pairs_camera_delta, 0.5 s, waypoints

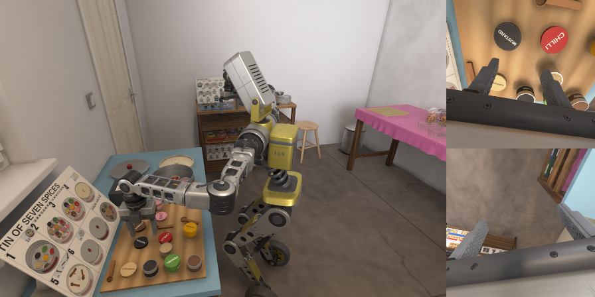R 42 -251 1508, 3 90 44, -81 28 -52, 110. L -279 294 826, 4 90 43, 100 -6 3, 66. Base. Camera 1508, -4 -90 -43

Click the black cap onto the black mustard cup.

R: position x=+0 y=+0 z=+0 | L: position x=-32 y=-5 z=+25 rotation rx=-0.3 ry=-4.2 rz=-1.5
